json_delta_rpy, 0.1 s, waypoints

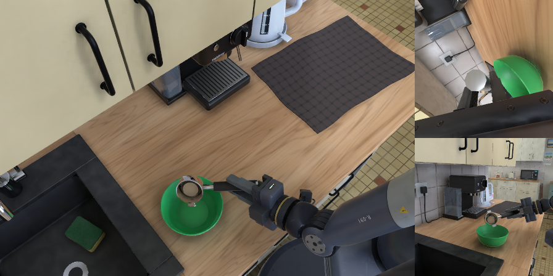R 151 420 128, 53 77 -35, -35 -17 -92, 23. Camera -171 442 865, 51 6 -86, 8 -100 -2

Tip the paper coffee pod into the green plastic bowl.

{"arm": {"position": {"x": 4.4, "y": 3.3, "z": 3.9}, "rotation": {"roll": -4.4, "pitch": -16.5, "yaw": 5.2}, "grip": 0.00}}
